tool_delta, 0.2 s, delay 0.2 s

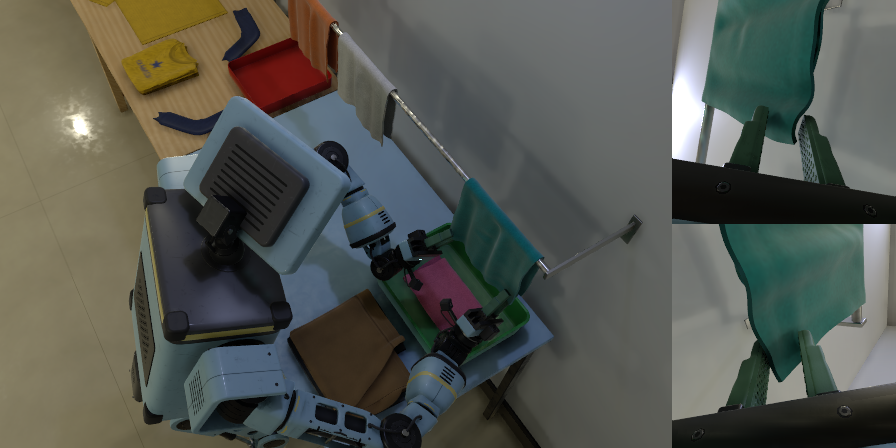R 383 1362 696, 56 -76 33, -66 -65 -38, 27. L 273 1371 865, 71 -70 0, 65 65 40, 29. Base. Camera 1730, 0 84 55, 100 1 0

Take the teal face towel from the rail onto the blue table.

R500500500500500500474 L500500500500500500471
